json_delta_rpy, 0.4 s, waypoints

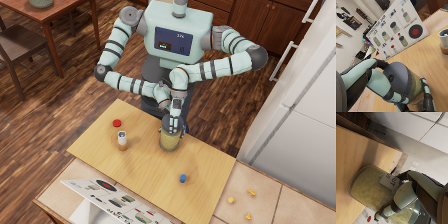R 483 109 1005, 91 0 -41, 0 100 0, 81, tips 12 -10 103, 18 89 104, 4 88 106. L 484 106 1092, 2 0 -100, -98 -21 -2, 81, tips 16 5 104, 18 -96 101, 2 -93 103. Base. Camera 1126 164 1930, -63 -8 -77, -24 97 10

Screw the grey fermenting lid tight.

{"right": {"position": {"x": 1.3, "y": 0.2, "z": 0.0}, "rotation": {"roll": -0.1, "pitch": 0.0, "yaw": 0.1}, "grip": 0.89, "thumb": {"thumb_x": -1.0, "thumb_y": 28.5, "thumb_z": 2.5}, "index": {"index_x": -1.4, "index_y": -27.4, "index_z": 4.0}, "middle": {"middle_x": 0.7, "middle_y": -18.5, "middle_z": 0.4}}, "left": {"position": {"x": -0.5, "y": 1.9, "z": -2.0}, "rotation": {"roll": -0.2, "pitch": -0.2, "yaw": -39.8}, "grip": 0.89, "thumb": {"thumb_x": -1.4, "thumb_y": -15.0, "thumb_z": 1.0}, "index": {"index_x": 0.2, "index_y": 9.0, "index_z": 3.0}, "middle": {"middle_x": 1.2, "middle_y": 12.1, "middle_z": 1.7}}, "base": {"forward": 0.3, "left": -1.1, "turn_left": 0.1}}
